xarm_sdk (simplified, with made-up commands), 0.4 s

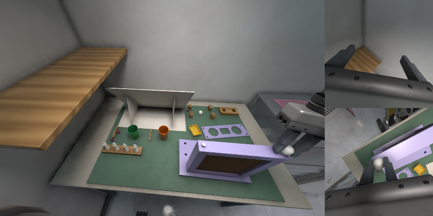R 268 -316 288, -25 7 -97, 28 96 0, 23. L 532 209 806, 73 50 -45, 57 -82 0, 110. Base. Head 5 46. Camera 120 7 574, 69 6 -72, 8 -100 0
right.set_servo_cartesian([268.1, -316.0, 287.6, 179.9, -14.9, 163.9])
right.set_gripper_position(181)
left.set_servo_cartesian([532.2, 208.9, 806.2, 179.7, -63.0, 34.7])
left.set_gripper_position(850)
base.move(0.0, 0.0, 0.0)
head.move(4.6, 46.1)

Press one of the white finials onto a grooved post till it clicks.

right.set_servo_cartesian([268.1, -316.0, 284.1, 179.9, -14.9, 164.0])
right.set_gripper_position(305)
left.set_servo_cartesian([532.2, 208.9, 806.1, 179.7, -63.0, 34.7])
base.move(-0.2, 0.0, 0.0)
